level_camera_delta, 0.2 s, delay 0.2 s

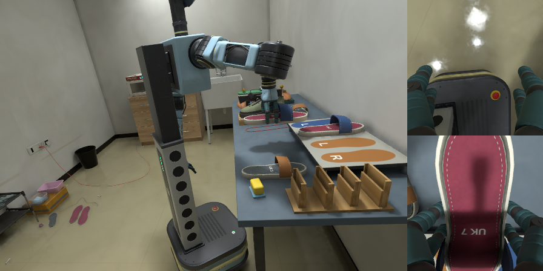R 256 325 944, 0 100 0, 8 0 100, 74, tips 19 -45 131, 19 46 131, -19 47 131, -19 -47 131. L -235 785 1308, 5 96 29, 93 -14 33, 112, tips 19 66 131, 19 -66 131, -19 -66 131, -19 66 131. Base. Camera 1281, -5 37 93, 99 14 0

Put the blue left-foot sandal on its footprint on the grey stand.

R598438545500500500485t500510500i500485500m500481500r500517500 L500500500 B500500500
